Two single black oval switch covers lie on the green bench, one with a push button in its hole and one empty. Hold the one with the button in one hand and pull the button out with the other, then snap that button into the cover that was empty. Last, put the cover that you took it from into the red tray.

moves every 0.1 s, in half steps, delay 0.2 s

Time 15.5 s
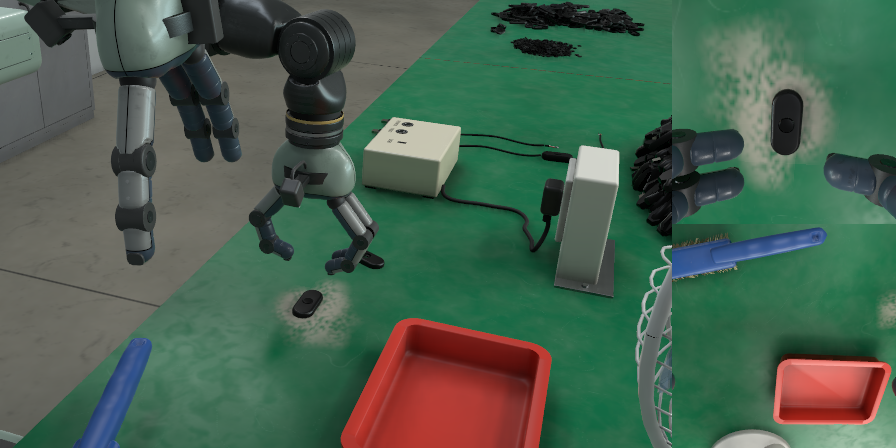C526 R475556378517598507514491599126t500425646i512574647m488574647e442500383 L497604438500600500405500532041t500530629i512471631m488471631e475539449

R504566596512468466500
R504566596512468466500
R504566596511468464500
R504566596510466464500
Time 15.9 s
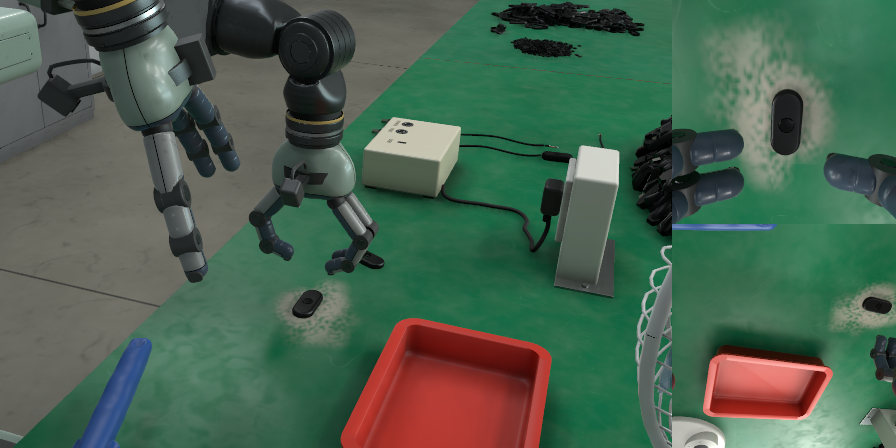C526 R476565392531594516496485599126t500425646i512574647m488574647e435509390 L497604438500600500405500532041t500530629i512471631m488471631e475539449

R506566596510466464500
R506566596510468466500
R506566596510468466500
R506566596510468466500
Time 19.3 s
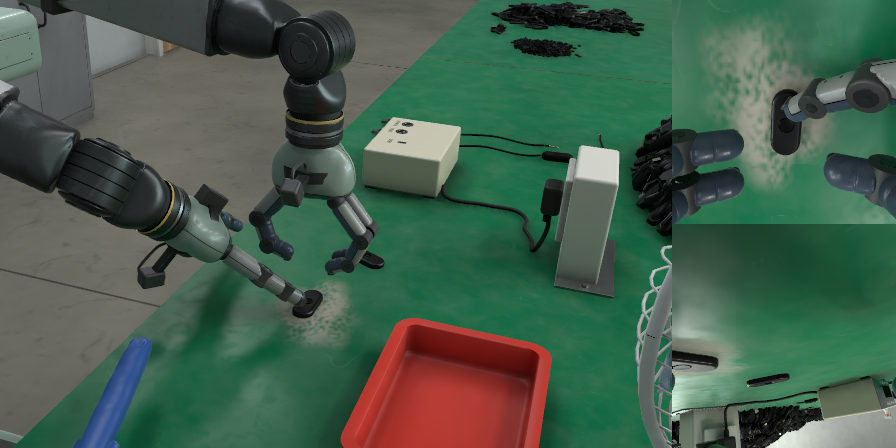C526 R482609449557564552441487580126t500425646i512574647m488574647e424560418 L497604438500600500405500532041t500530629i512471631m488471631e475539449

R500498500
hold
hold
hold
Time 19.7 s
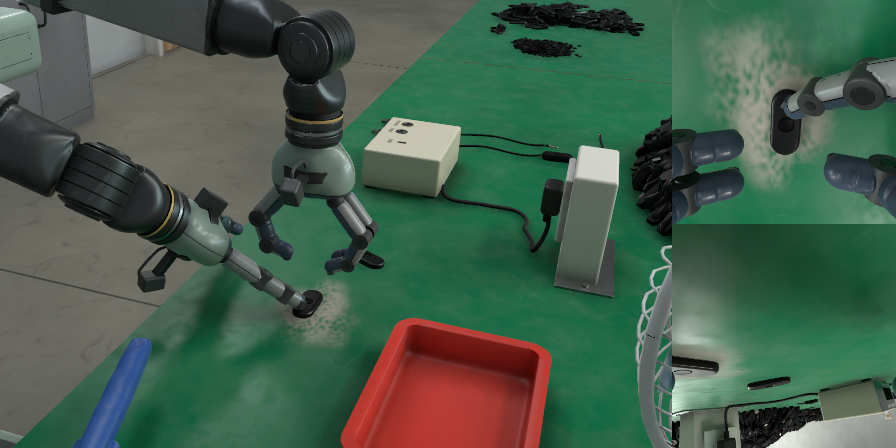C526 R482610449557564552441488580126t500425646i512574647m488574647e424561418 L497604438500600500405500532041t500530629i512471631m488471631e475539449

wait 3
R500502500
R500508500
R498514500
R498518500500500500500
R500520500
R500522500
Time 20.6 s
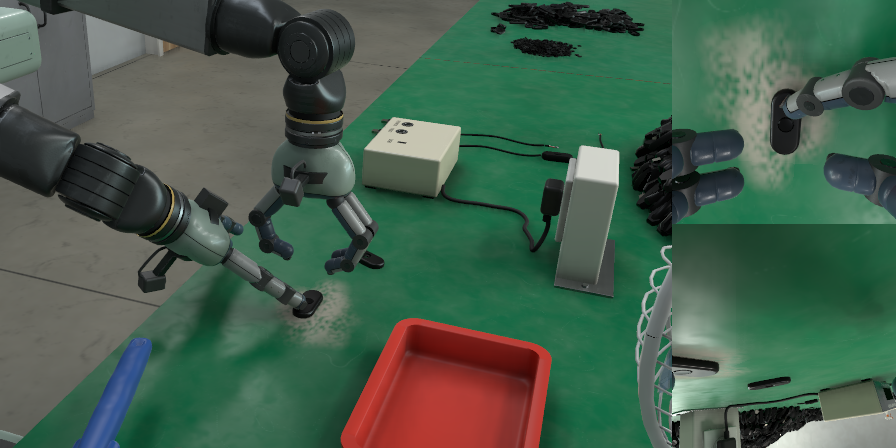C526 R482610449557564552441489580126t500425646i512574647m488574647e424561418 L497603438500600500405500532041t500530629i512471631m488471631e475539449

hold
R500522500
hold
R502522498
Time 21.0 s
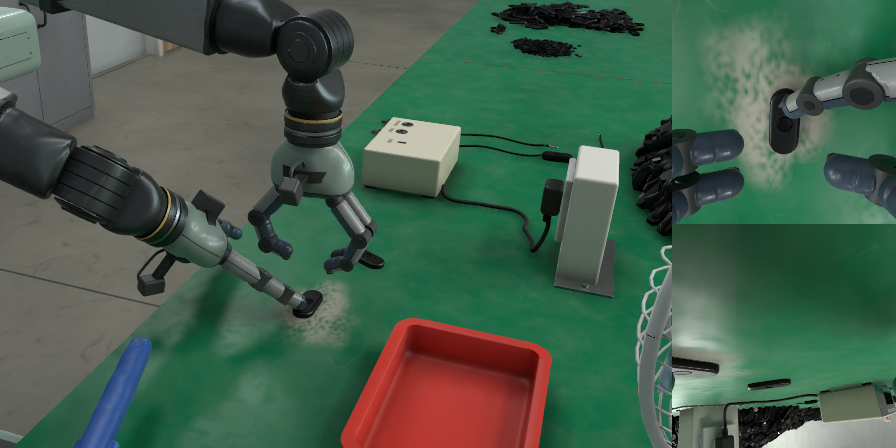C526 R482611449559563550440493580126t500425645i512574647m488574647e423562419 L497603438500600500405500532041t500530629i512471631m488471631e475539449

R502524498
R502524498
hold
hold
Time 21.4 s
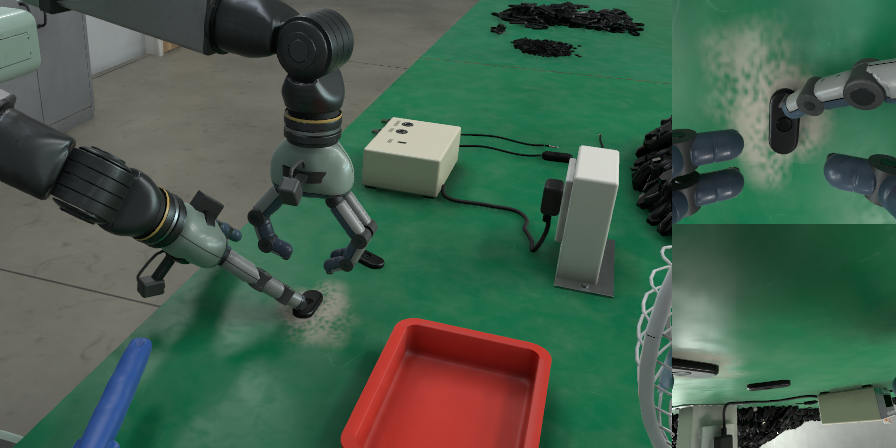C526 R482612449560563550440495580126t500425645i512574647m488574647e423563419 L497603438500600500405500532041t500530629i512471631m488471631e475539449

L508520499504500512500t500498500i500503500m500503500
R502524498 L514542500509500521500t500495500i500505500m500505500
R502526498 L516564500510502527500i500505500m500505500
R502528498 L514572500509502523500t500496500i500505500m500505500
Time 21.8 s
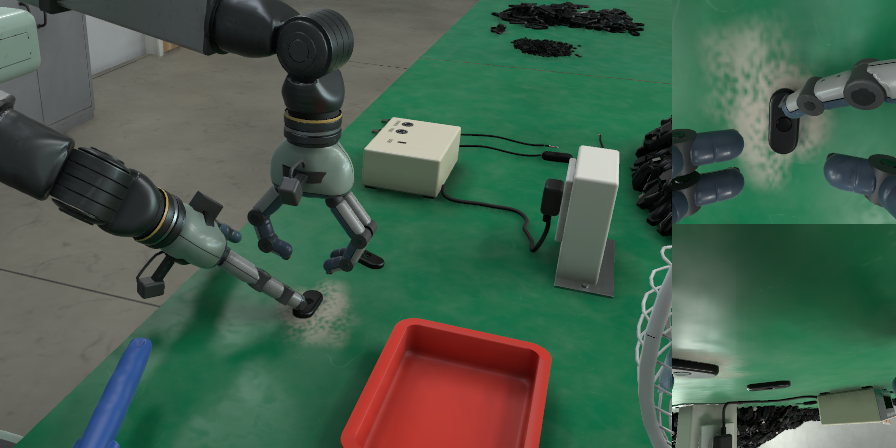C526 R481612449560563549440495580126t500425645i512574647m488574647e423563420 L497604438499600500405499532041t500529629i512472631m488471631e476539449

L510554499i500504500m500504500
Rt500501501 L506532499503500508500t500498500
Lt500501499i500501499m500501499
Lt500497498i500505498m500505498
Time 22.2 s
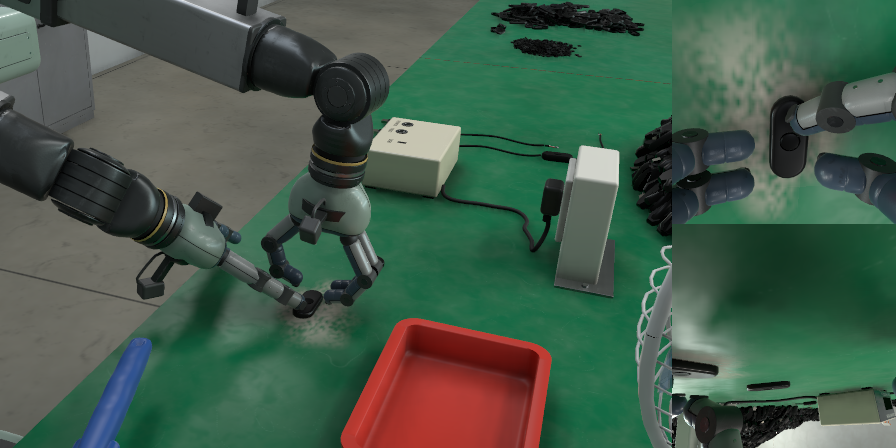C526 R481612449560563549439497579126t500424645i512574647m488574647e422563420 L498614439486599505407486533030t500525630i512477631m488477631e485549446

Lt500499499i500502499m500502499
Lt500496499i500504499m500504499
Rt500503501 Lt500499501i500498501m500498501
R504526498
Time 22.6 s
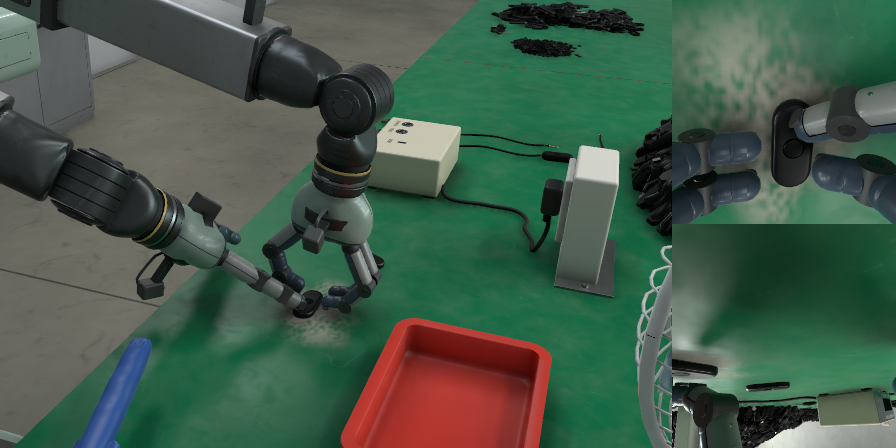C526 R481612449561563549439497579126t500423645i512574647m488574647e422563420 L498615439485599505407484533024t500523628i512481630m488481629e486550446

hold
Rt500505502
Rt500506502
hold
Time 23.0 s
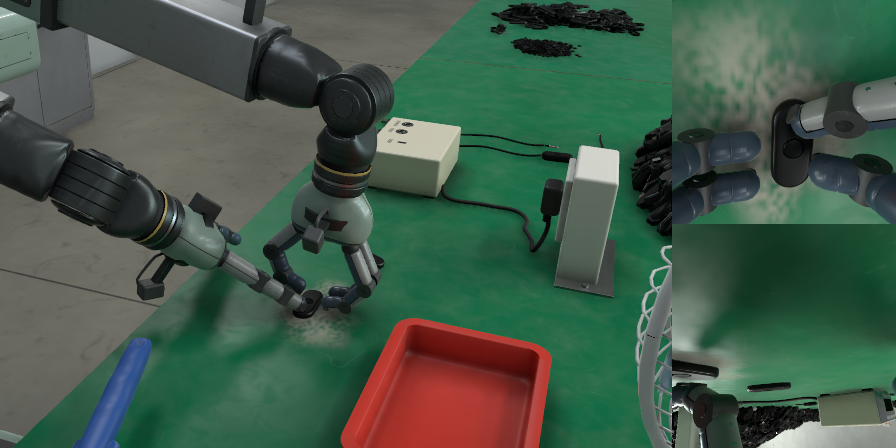C526 R481612449561563548440497580126t500422644i512574647m488574647e422563420 L498615439485599505407484533025t500522629i512479630m488479630e486550446

R502526498t500507502
hold
Rt500508503 L506504497
R502526500
Rt500509504
hold
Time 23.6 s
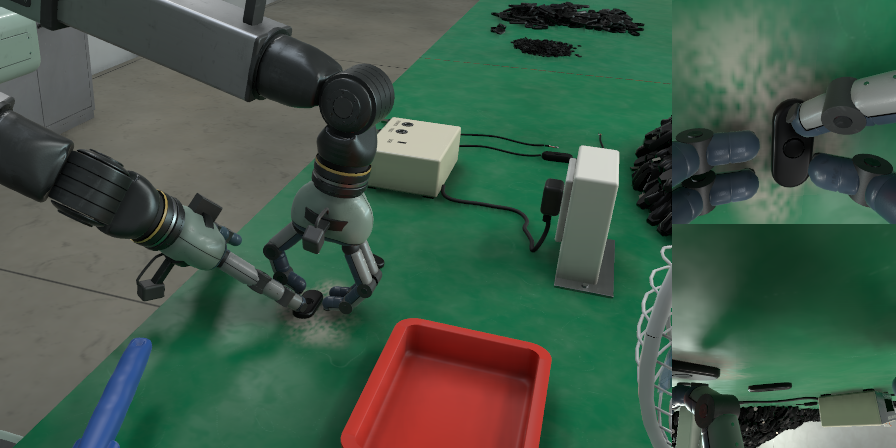C526 R482613448561563548440497580126t500423644i512574647m488574647e422563420 L499615439485599505407484533025t500522629i512479630m488479630e486550446

hold
Rt500510504
hold
L502502500
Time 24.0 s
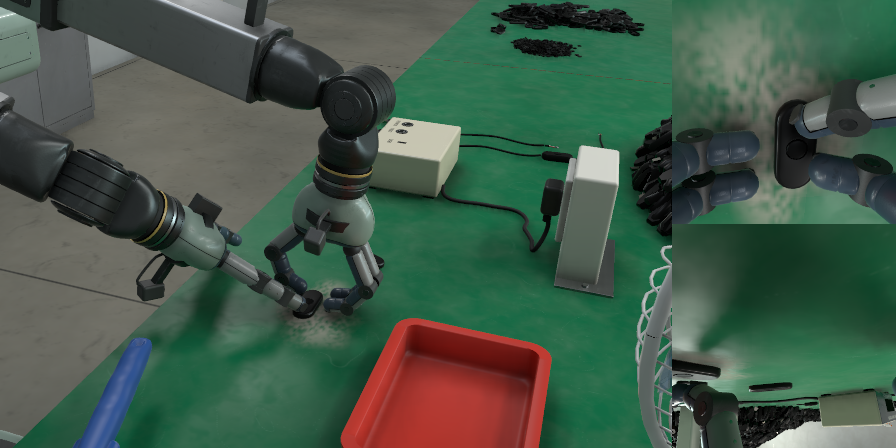C526 R482613448561563548440497580126t500423645i512574647m488574647e422563420 L499615439485599505407484533025t500522629i512479630m488479630e486550446

Rt500511504 L500504500
R502528502 L500506500
L502510500
Rt500512505 L504510499
L504512499
L504510499
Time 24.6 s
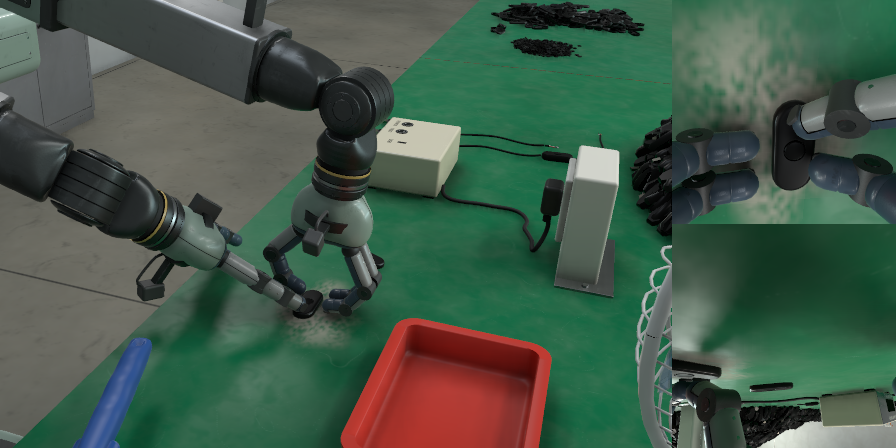C526 R482613448561563548440498580126t500423645i512574647m488574647e422563420 L498616439485599505407484533025t500522629i512479630m488479630e486551446

L502512500
Rt500513504 L502502500t500501501
hold
hold
hold
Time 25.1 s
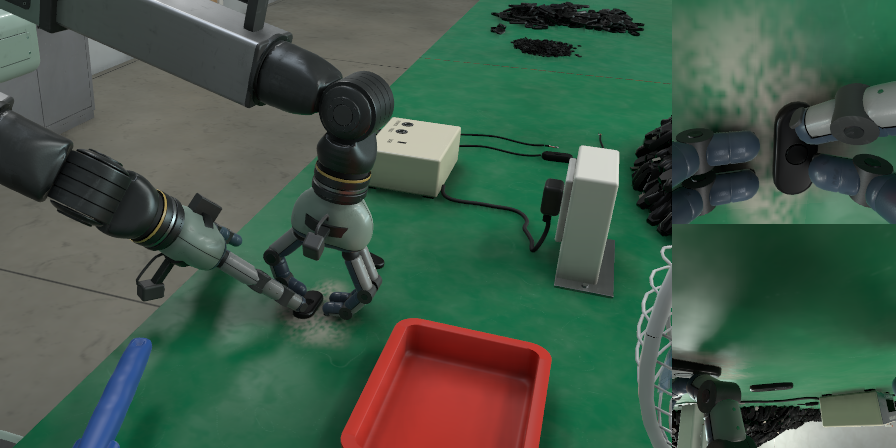C526 R482613448561563548440498580126t500424645i512574647m488574647e422563420 L499617439485599505407484533025t500522629i512479630m488479630e486551446

hold
Rt500513505 Lt500501501
Rt500514505
L504504499t500501502
L504506499
L504508499
hold
hold
Rt500515505
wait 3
L502508498
L501508496
L501508494
L501508492t500501502
hold
hold
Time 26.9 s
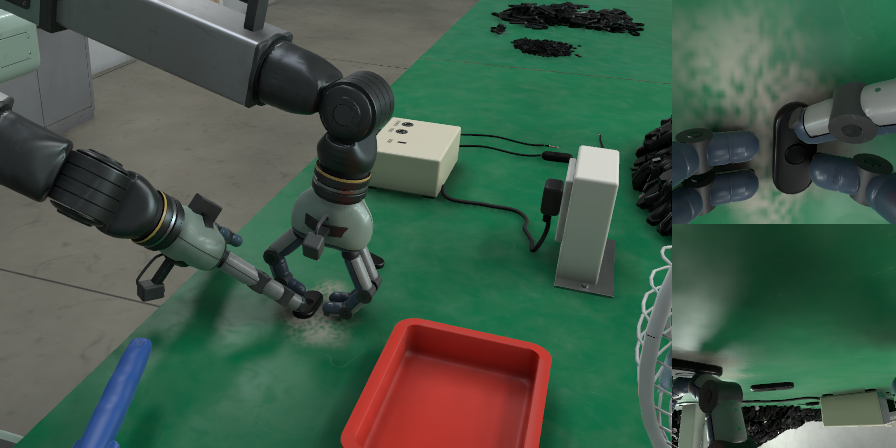C526 R482613448561563548440498580126t500424645i512574647m488574647e422563420 L498617439485599505407484533026t500522629i512479630m488479630e486551446

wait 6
L501508496
L501508494
Lt500502503
L501508492
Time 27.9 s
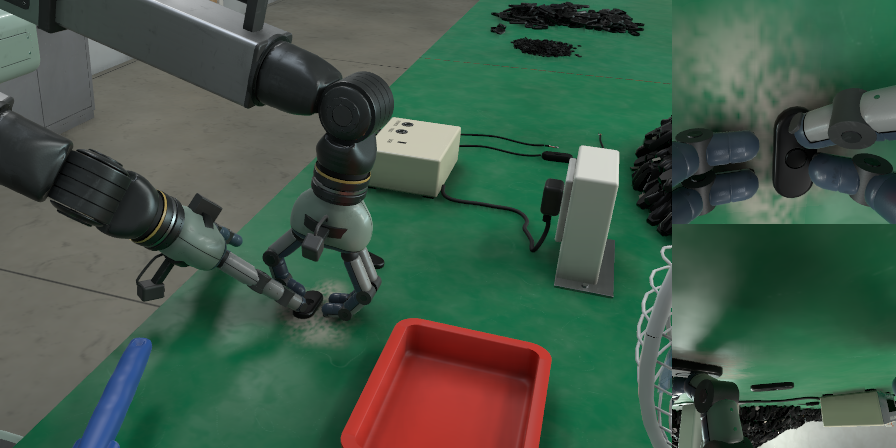C526 R482612448561563548440498580126t500424645i512574647m488574647e422563420 L498617438485599505407484533025t500522629i512479630m488479630e486551445

hold
hold
hold
hold
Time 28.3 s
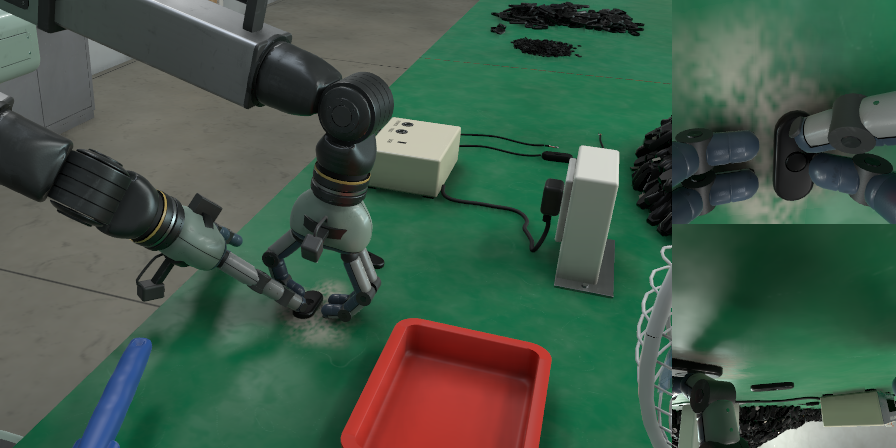C526 R482612448561563548440498580126t500424645i512574647m488574647e422563420 L498617437485599505407484533026t500522630i512479631m488479630e486551445

hold
hold
hold
hold
Lt500502502
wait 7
Lt500502502
hold
L504510498
hold
hold
hold
hold
hold
hold
L503508496
L505508495
hold
hold
Lt500500502
hold
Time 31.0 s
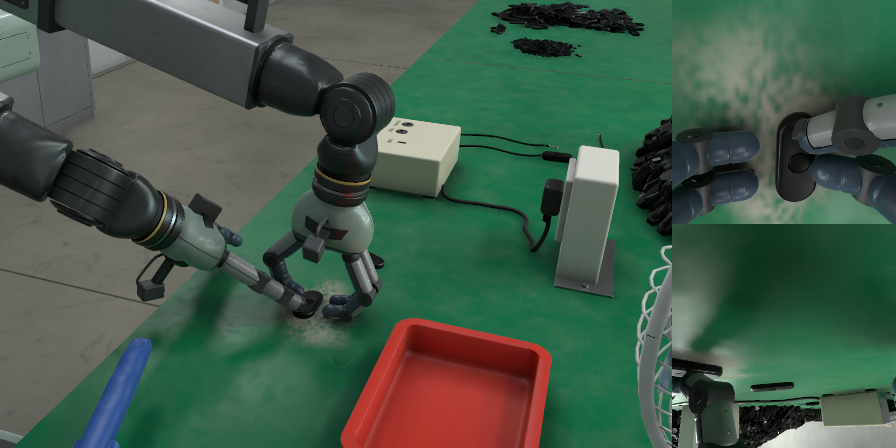C526 R482612448561563548440498580126t500424645i512574647m488574647e422563420 L499617437485599505407484533027t500524630i512479630m488479630e487551444

Lt500499502
hold
hold
L505510495
Lt500498501
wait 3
Lt500497500
hold
hold
L507510495
Lt500497500
hold
hold
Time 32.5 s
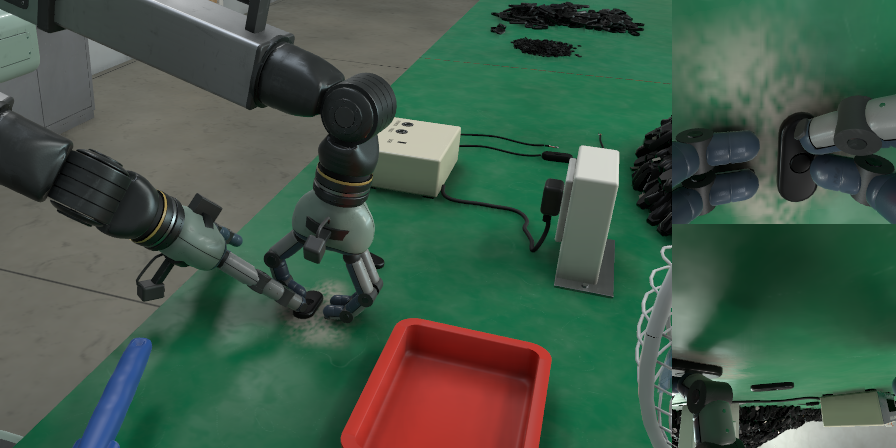C526 R482612448561563548440498580126t500424645i512574647m488574647e422563420 L499617437485599505407484533026t500523629i512479630m488479630e487552444

hold
hold
Li500499501
Lm500499501
hold
hold
L507508495t500497500
hold
Li500498501
hold
hold
Lm500499501
hold
hold
L509510495
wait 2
